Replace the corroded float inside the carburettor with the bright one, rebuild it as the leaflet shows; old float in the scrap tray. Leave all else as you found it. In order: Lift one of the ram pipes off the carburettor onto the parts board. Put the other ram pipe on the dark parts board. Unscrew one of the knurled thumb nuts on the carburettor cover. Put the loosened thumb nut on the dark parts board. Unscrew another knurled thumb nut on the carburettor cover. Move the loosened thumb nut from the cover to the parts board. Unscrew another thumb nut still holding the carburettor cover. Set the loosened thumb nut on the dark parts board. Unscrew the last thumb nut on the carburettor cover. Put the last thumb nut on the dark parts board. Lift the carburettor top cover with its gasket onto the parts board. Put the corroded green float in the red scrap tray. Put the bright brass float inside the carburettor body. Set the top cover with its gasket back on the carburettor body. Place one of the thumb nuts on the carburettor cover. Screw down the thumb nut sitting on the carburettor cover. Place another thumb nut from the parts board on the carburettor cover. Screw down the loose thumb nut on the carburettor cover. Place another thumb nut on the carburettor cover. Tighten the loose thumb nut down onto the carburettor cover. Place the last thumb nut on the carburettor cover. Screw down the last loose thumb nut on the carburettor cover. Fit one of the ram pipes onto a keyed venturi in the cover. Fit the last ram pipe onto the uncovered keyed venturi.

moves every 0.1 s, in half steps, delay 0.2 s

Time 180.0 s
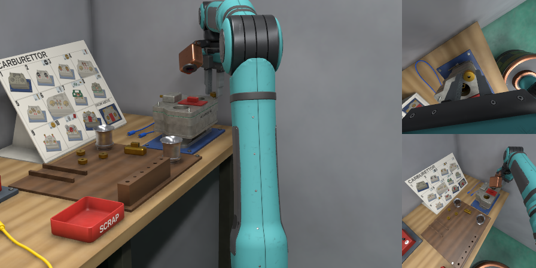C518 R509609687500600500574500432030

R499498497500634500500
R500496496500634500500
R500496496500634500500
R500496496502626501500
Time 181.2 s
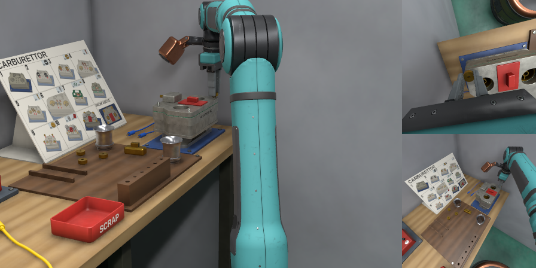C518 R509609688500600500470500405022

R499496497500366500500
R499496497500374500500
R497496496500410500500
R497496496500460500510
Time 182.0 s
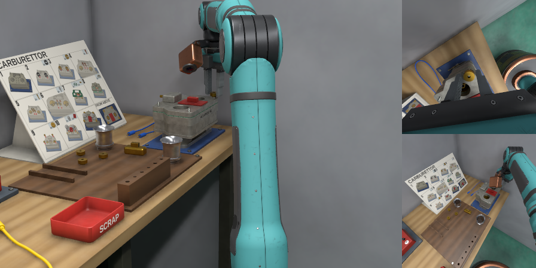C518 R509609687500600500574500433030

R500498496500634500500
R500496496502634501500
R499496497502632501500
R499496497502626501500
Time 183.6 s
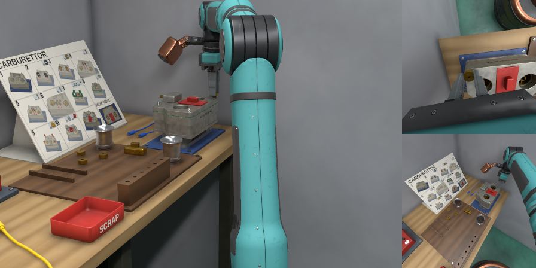C518 R509609688500600500480500402022

R499496497500368500500
R499496497500374500500
R499496497500410500500
R499496497500460500510
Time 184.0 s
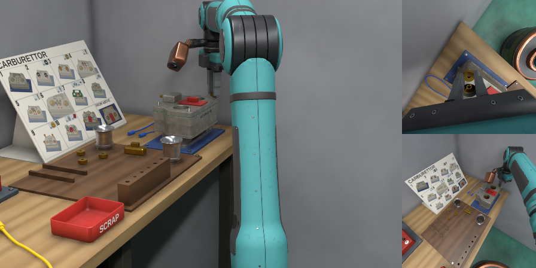C518 R509609687500600500555500417022

R499496497500528500508
R499498497500584500500
R499498497500618500500
R499498497500632500500
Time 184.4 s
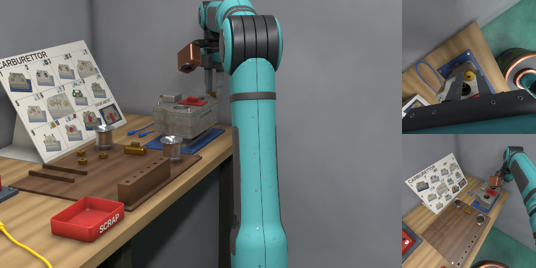C518 R509609687500600500569500428030

R499496497500634500500
R499496497500634500500
R500496496503634499500
R500498496503626499500
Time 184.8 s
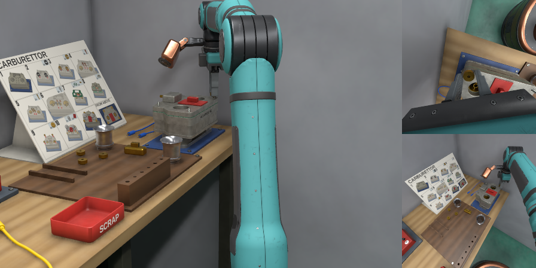C518 R509609687500600499501499400030

R500496496503590499500
R499498497502540501470
R501498498500470500500
R499498497500416500500
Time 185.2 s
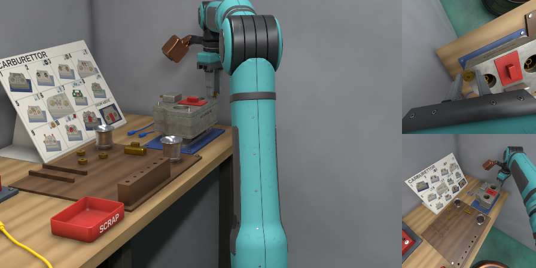C518 R509609687500600500439500421029

R499498497500380500500
R499498497500368500500
R499498497500366500500
R499498497500366500500
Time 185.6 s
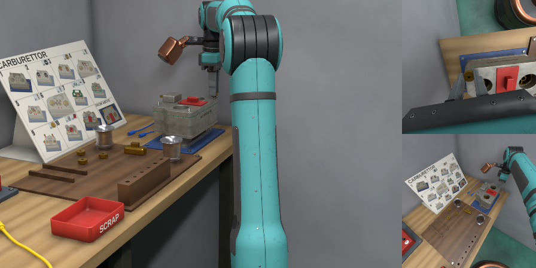C518 R509609688500600500480500402022

R499498497500366500500
R497498496500374500500
R497498496500412500500
R497498496500460500510
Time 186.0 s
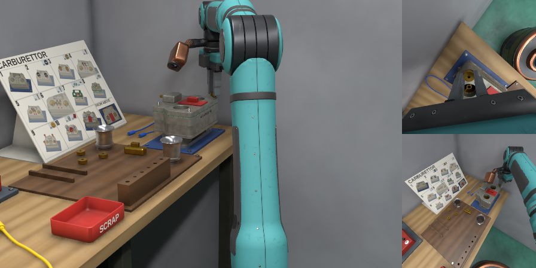C518 R509609688500600500556500417022

R499498497500528500508
R499496497500582500500
R502496496500620500500
R499496497500632500500
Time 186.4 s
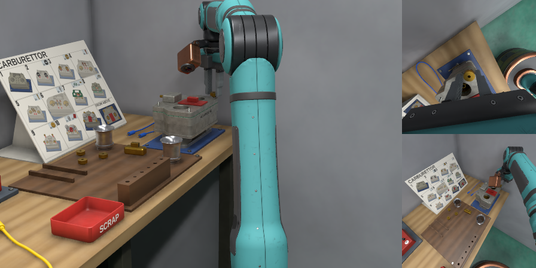C518 R509609687500600500569500428030

R499496497500634500500
R499496497500634500500
R499498497502632501500
R500498496502626501500
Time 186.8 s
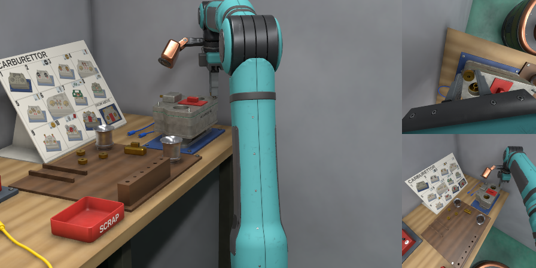C518 R509609687500600500501500400030

R500496496502590501500
R499496497500540500470
R499496497500470500500
R497498496500416500500
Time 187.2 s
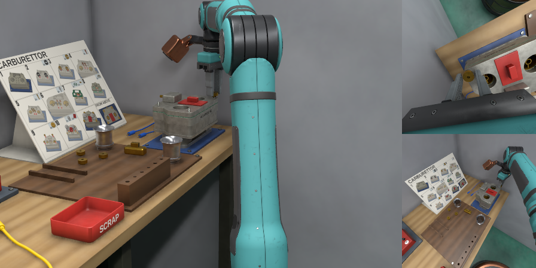C518 R509609687500600500439500421028

R499498497500380500500
R499498497500368500500
R499498497500364500500
R497498496500366500500
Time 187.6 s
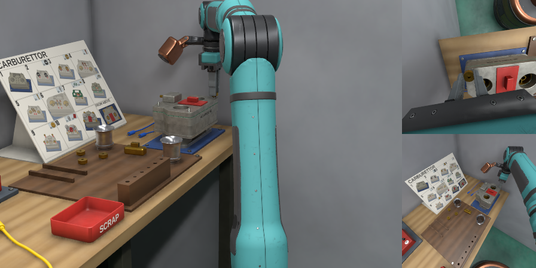C518 R509609688500600500479500402022

R497498496500366500500
R497498496500374500500
R497498496500410500500
R497498496500460500510
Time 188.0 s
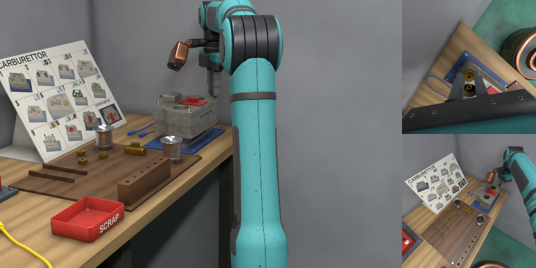C518 R509608688500600500555500417022

R497498496500528500508
R499498497500584500500
R502496496500620500500
R502496496500632500500
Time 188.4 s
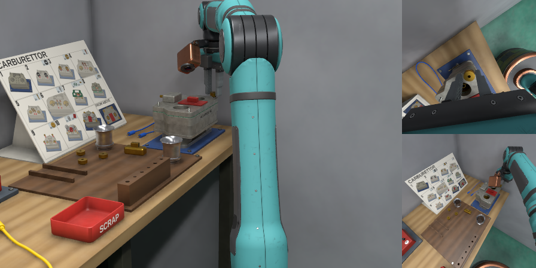C518 R509609687500600500569500428030

R499496497502634501500
R499496497502632501500
R499496497502632501500
R499496497500626500500
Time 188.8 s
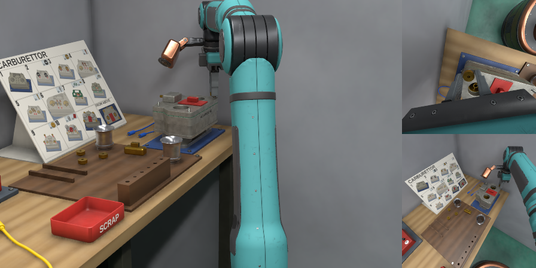C518 R509609687500600500500500400030

R499498497500590500500
R499498497
hold
R500496496503502499500
